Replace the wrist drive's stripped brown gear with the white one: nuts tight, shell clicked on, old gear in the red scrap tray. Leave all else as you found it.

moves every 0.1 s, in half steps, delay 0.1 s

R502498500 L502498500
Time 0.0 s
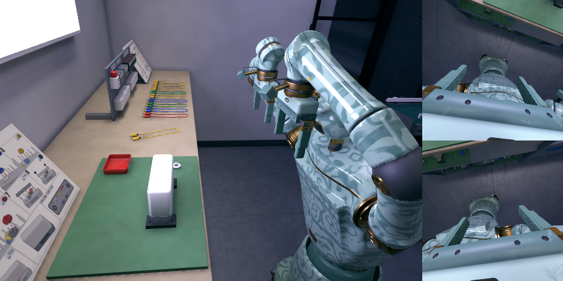C529 R548597475501600500482500598110e554578537 L551583399500600501482499598110e583563344

R502496500 L502496500
R504488500e510486501 L504488500e508488503
R506478501500500502500e516472503 L506476501500500502500e516474503
R506466501e520464504 L508466501e520462506
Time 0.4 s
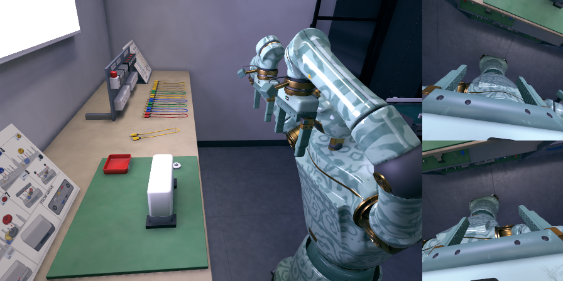C529 R548595475501600501482500598110e555576537 L551581399500600501482499598110e584562345

R506458501e522456502 L506460501e523456510
R502452500e524450498 L502452500e525450514
R502448500e526448498 L502448500e532444519
R504454500e520452500 L504454502e533446515
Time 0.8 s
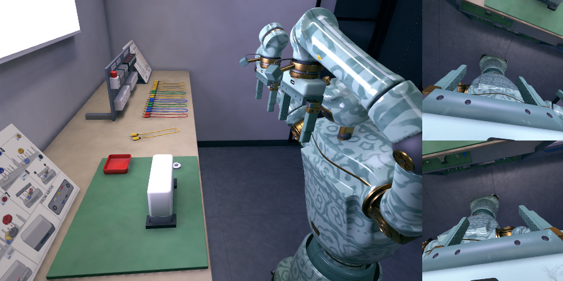C529 R549585475500600500482500598110e560567537 L552571399499600501482499598110e589552347

R502456500e518454500 L510452503500500502500e531448511
R500454500e520452498 L518444504500500504500e532448507
R500454500e520452500 L524440504499500506500e534448507
R502456500e518454500 L528442504497500506500e534448507
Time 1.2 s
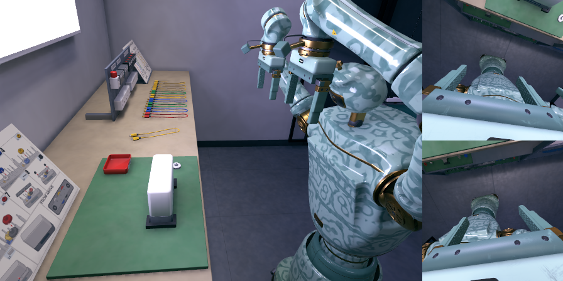C529 R549575475500600500482500598110e564555537 L555560400497600501482498598110e597540350

R502454500e524448498 L530438505497500506500e534450505
R500454500e530442499 L528438504497500506500e534450505
R502456498e534440497 L528440504497500506500e532450505
R500458500e538436497 L528442504497500506500e532450505
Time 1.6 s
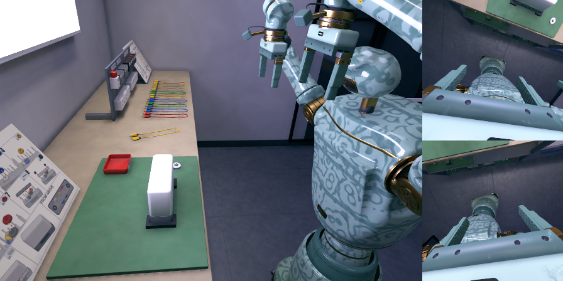C529 R549565475500600500482500598110e570543537 L561546401492600500481499598110e604528351

R500454500500500502500e547432496 L528440504500500504500e532450505
R506452501e540438497 L526444504500500504500e530452505
R516446503500500504500e534446503 L526444504498502504500e528452504
R520440506499500506500e530450505 L526442504497502506500e530450505
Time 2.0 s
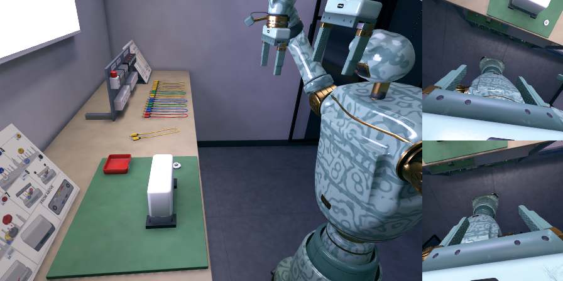C529 R550555475499600500482500598110e578529536 L567534402488599499481499598110e611517353

R522440506499500506500e528450504 L526440504e530450505
R522444504500500504500e526452504 L524444504500500504500e526452504
R518448504500500504500e524454504 L520448504498500504500e524454506
R514456503e520454504 L516454503498500504500e520456502
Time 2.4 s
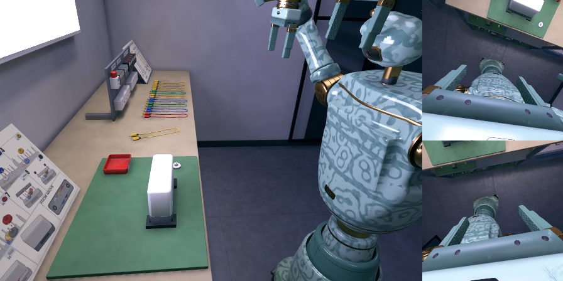C529 R555542476495600499483500599110e585517537 L573521403484599498482499598110e617505354

R512466503500500502500e516462505 L514464503e514464497
R508478501e508478503 L510478501e508478497
R504488498 Le504492498
hold
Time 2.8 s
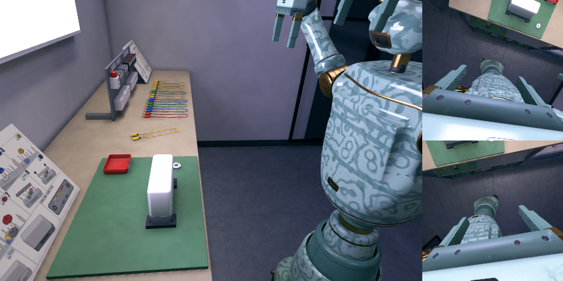C529 R557536477494600499483500599110e588509538 L575515403482598498482499598110e620497354

R500498500
R502498502500500502500
hold
hold
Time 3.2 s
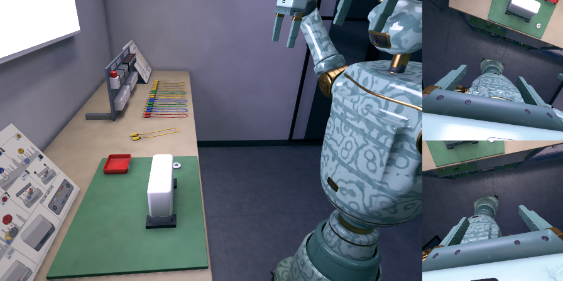C529 R557536477493600499483500599110e588509538 L575515403483598498482499598110e620497354

B501500501
B504501503
B508502505
R498498498 B511502507
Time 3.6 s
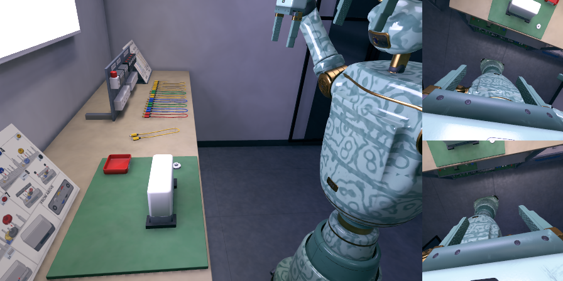C529 R556536476493600499482500598110e587509537 L574515403483598497481499598110e620497353

B513503509
B516504511
B520505512
B522505514
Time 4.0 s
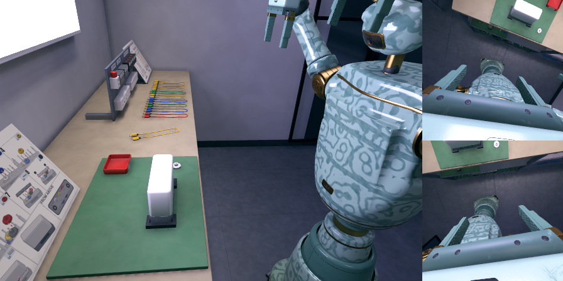C529 R549536470493600499479500598110e579509533 L569515398483598497478499598110e617497350

R498500498 B524505516
B525506517
B527507518
B529507519
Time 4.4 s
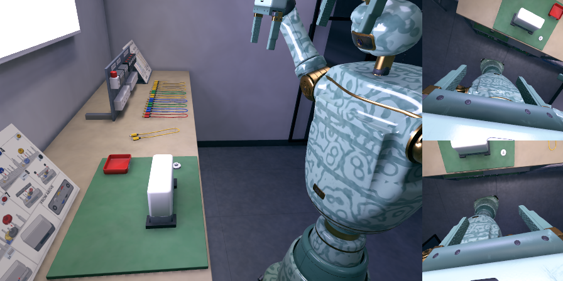C529 R537536461493600498474500597110e565509526 L561515389483598496473499596110e611497345

B529507519
B530507519
B530507519
B530507520
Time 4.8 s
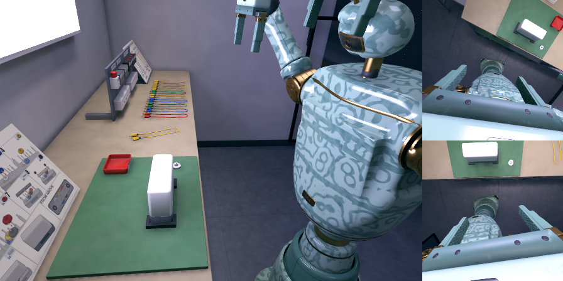C529 R523536449494600498469500595110e547509515 L552515379483598495468499595110e605497337

B529507520
B529507519
B528507518
B526506517
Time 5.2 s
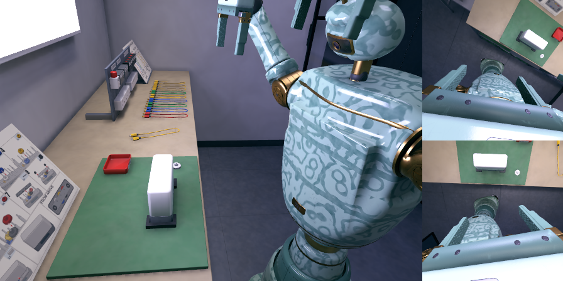C529 R511536436494600498463500593110e531509503 L544515367484598494462499593110e599497329

B525505516
B522505514
B520505513
B517504511
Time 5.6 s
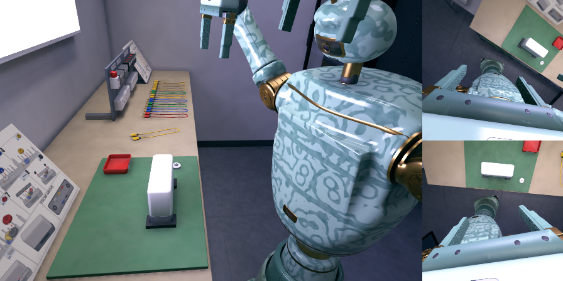C529 R501536425494600497459500591110e518509493 L537515358484598493458499591110e594497323

B514503509
B511502508
B508502506
B505501503
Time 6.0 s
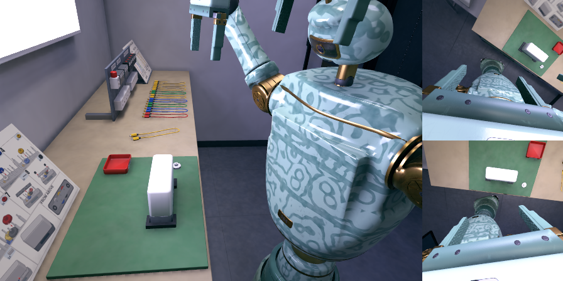C529 R496536419494600497456500590110e510509486 L534515353484598493455499589110e592497319

hold
hold
R501502503500506500500 L506500500
R492518505498542499500e467526502 L516502487
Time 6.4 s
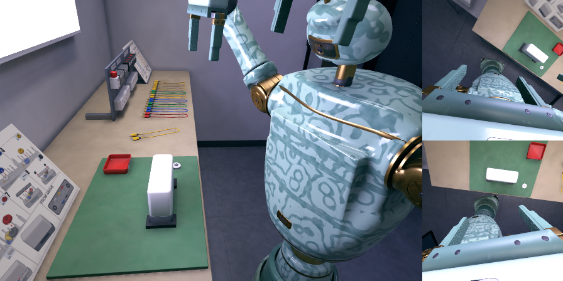C529 R496536418494600497456500590110e508509485 L534515353484598493455499589110e591497318

R484534509496572499500e453540505 L515502484
R487526506499552497500
R497508503500518500500
hold
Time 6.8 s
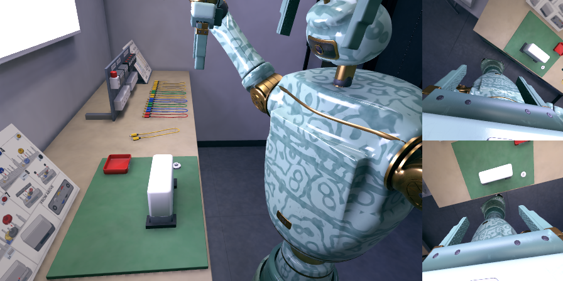C529 R493541419494600499491501600110e502514486 L536515350484598493455499589110e593498316

hold
hold
hold
hold
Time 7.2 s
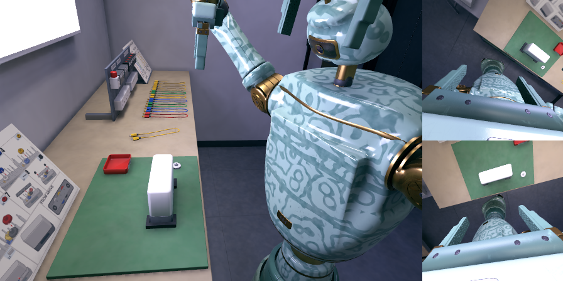C529 R494541419493600499492501600110e502514486 L536515350484598493455499589110e593498316

R500498500 L502498501
R500498500
hold
hold
E491503
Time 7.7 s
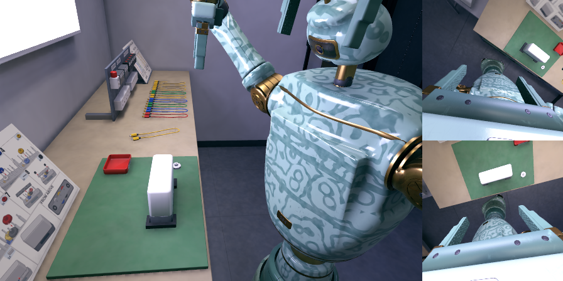C529 R493541419493600499491501600110e502514486 L536515350484598493455499589110e593498316

E467511
E435523
E405534
E391539
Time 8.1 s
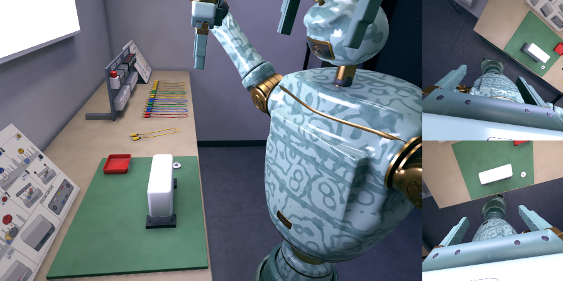C529 R493541419493600499491501600110e502514486 L536515350484598493455499589110e593498316

E396537
E420528
hold
hold
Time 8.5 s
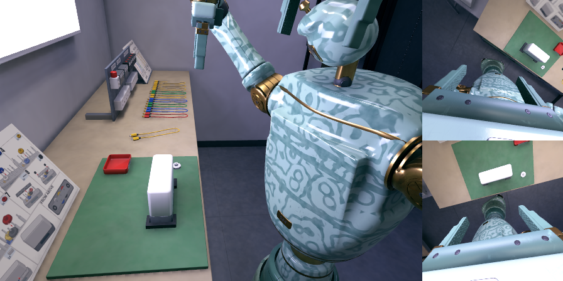C529 R493541419493600499491501600110e502514486 L536515351484598493455499589110e593498316

hold
hold
hold
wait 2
R491520506498542499500
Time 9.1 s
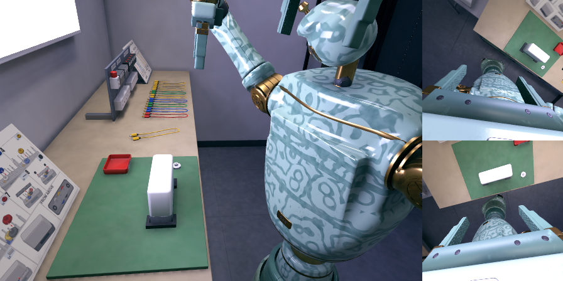C529 R493541419493600499491501600110e502514486 L536515351484598493455499589110e593498316

R482540511497584497500
R479546514497598497500
R479546514495602497486
R481548513495602497500
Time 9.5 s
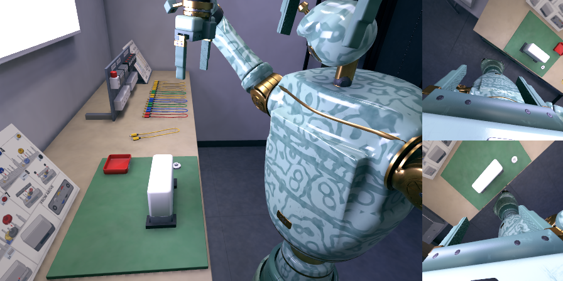C529 R490549421495600500550502586110e499519488 L536515351484598493455499589110e593498316

R481548513497602497500
R478546512498602499500
R478548512498604499500
R480548512497602497500
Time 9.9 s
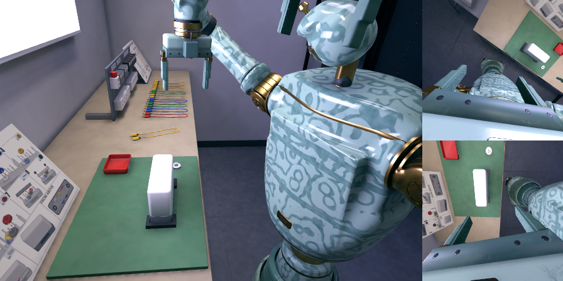C529 R485560424498600502597502524096e494527491 L536515351484598493455499589110e593498316

R480548512495602497500e490532517
R479548514496604499500
R481546513498602499500
R478548512498604499500
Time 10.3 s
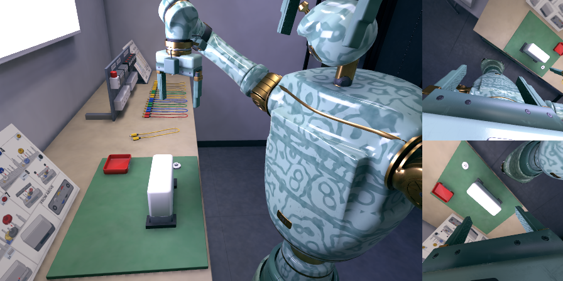C529 R481571427500600500585500448096e492535495 L536515351484598493455499589110e593498316

R478548512498604501500
R478548512500602500500
R478548512500602500500
R478548512500602500500
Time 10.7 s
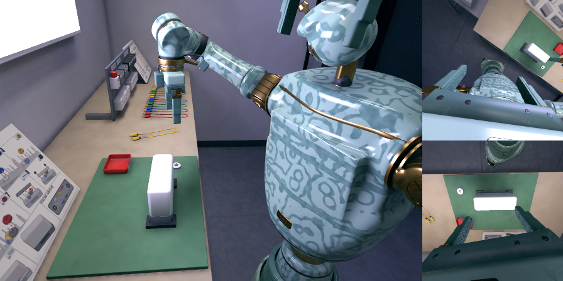C529 R476582430501600500523500403096e490543498 L536515351484598493455499589110e593498316

R479546514500604500500
R479546514500604500500e501524512
R478548512500604500500
R478548512498602501500
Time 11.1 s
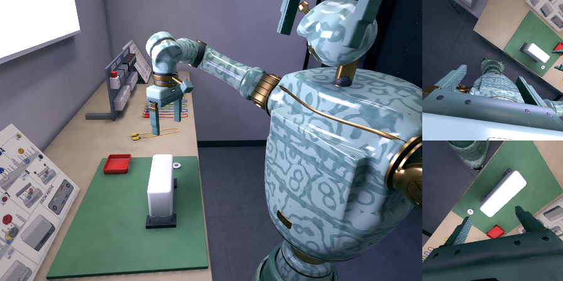C529 R471593433501600500446500416096e489550501 L536515351484598493455499589110e593498316

R480548512498600501500
R480544512500596500500
R482538511500584500500
R491522506500550500500
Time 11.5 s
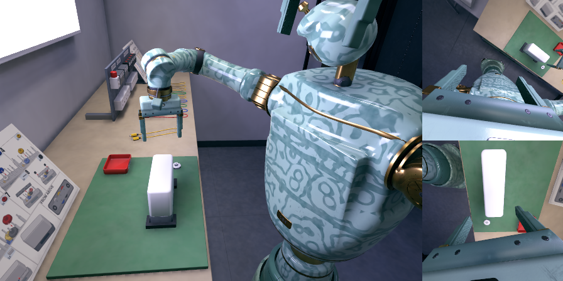C529 R466604435501600500403501475096e489557503 L536515351484598493455499589110e593498316

hold
hold
hold
hold
hold
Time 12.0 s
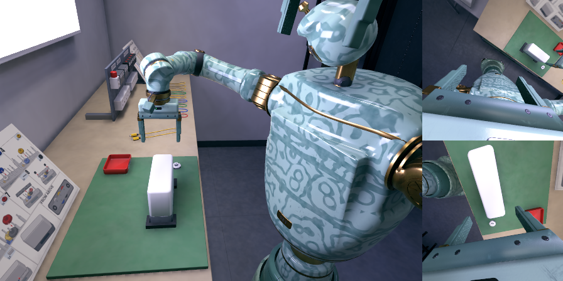C529 R466606436501600500401501489096e489558504 L536515351484598493455499589110e593498316

hold
hold
hold
R502498499
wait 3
R506508476
R508520454
R509534450e474500464
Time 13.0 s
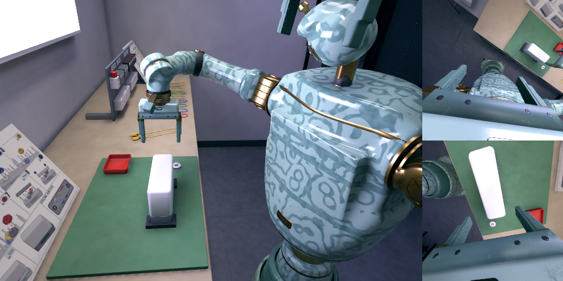C529 R466606434501600500401501489096e488558502 L536515351484598493455499589110e593498316

R507546457
R504558476
R500564494
R500566500
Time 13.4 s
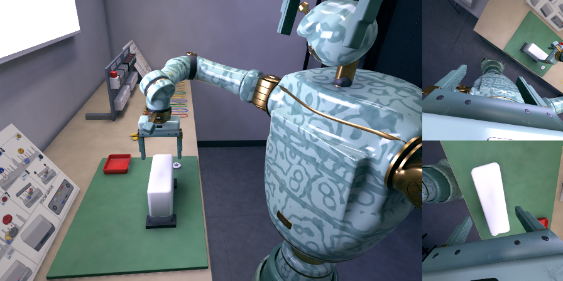C529 R468616425501600500401501489096e483560495 L536515350484598493455499589110e593498316

R500564500
R500560500
R500556500
R501536502
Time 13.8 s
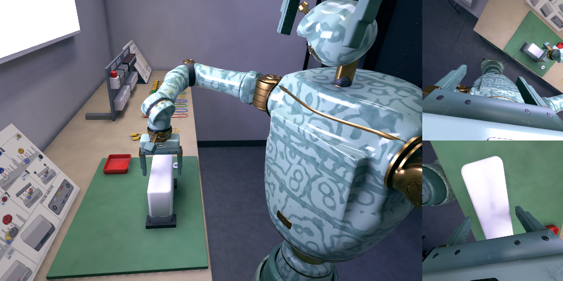C529 R468631425501600500401501489096e482567495 L536515350484598493455499589110e593498316

R501516502
hold
R502500499
R502500499501498502460
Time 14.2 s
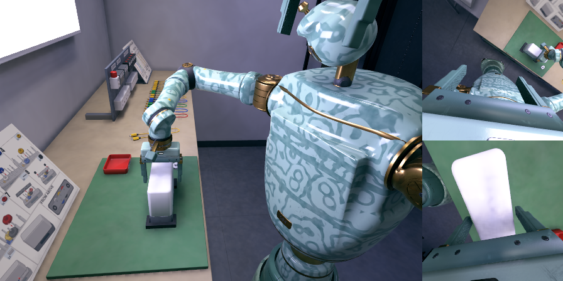C529 R468636425501600500401501489096e482569495 L536515351484598493455499589110e593498316

R500500500
R500498500500500500500
hold
hold
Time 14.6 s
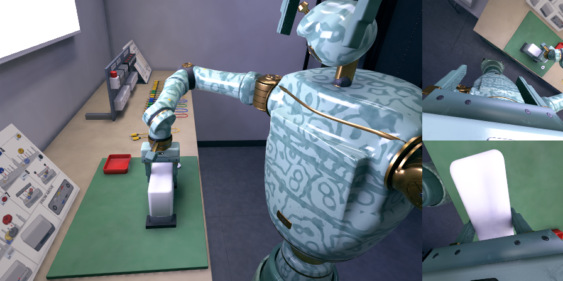C529 R467636425500600500401500488068e482569495 L536515350484598493455499589110e593498316

R504494501
R504488501
R502486499
R502486499
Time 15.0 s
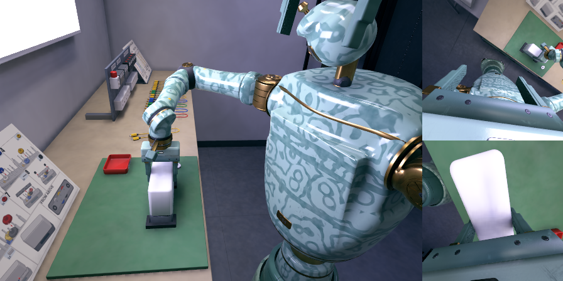C529 R468635425500600500401500488068e482569495 L536515350484598493455499589110e593498316

hold
hold
hold
hold
hold
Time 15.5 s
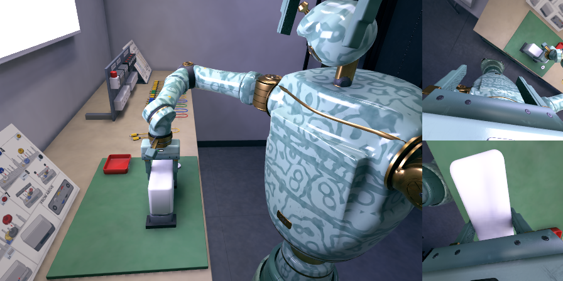C529 R468634425500600500401500489068e482568495 L536515351484598493455499589110e593498316

R502472499
R502442501
R502420501e504462505
R497412497e501460498
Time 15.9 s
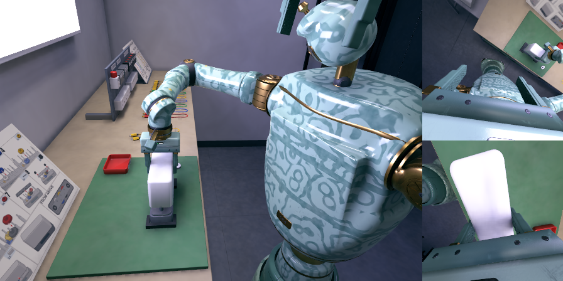C529 R468625425500600500401500489068e482566495 L536515351484598493455499589110e593498316

R474432472e485466469
R447462444e471474438
R431490428500500500500
R425510423498500501500
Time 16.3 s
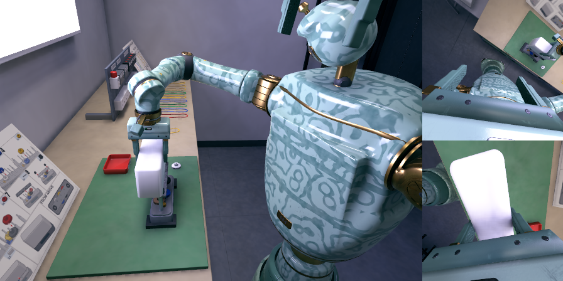C529 R459613417501600500401501488068e479558489 L536515351484598493455499589110e593498316

R429530428498500501500
R432546431
R434556433
R436560432
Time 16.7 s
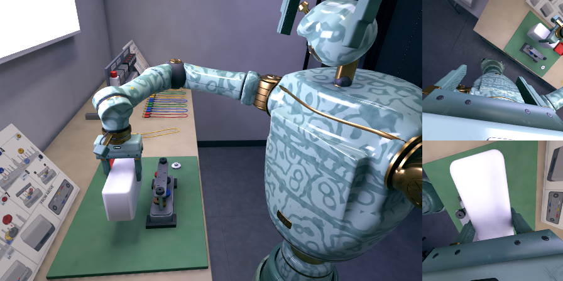C529 R444621401502600500401502489068e473561469 L536515351484598493455499589110e593498316

R439564436
R443568443
R458570460499500502500
R477568477
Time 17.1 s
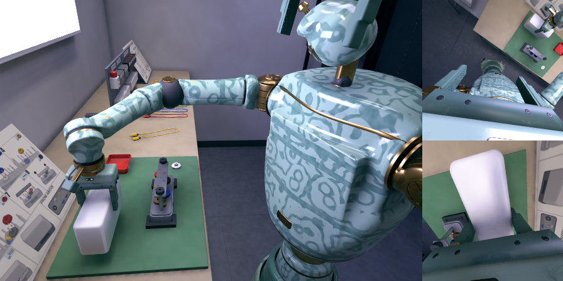C529 R430636388501600500401501488068e472569448 L536515350484598493455499589110e593498316

R492554492
R498534499
R500516500500500500500
hold
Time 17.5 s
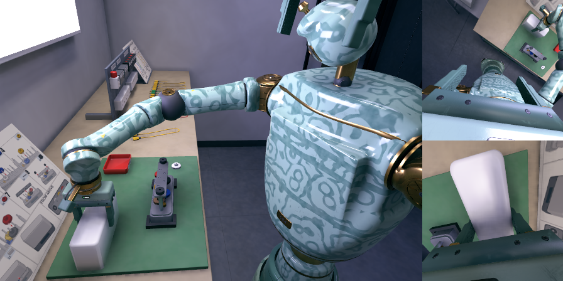C529 R428645386500600500401500489068e473576441 L536515351484598493455499589110e593498316

R502506501
hold
R500498500500500500500
hold
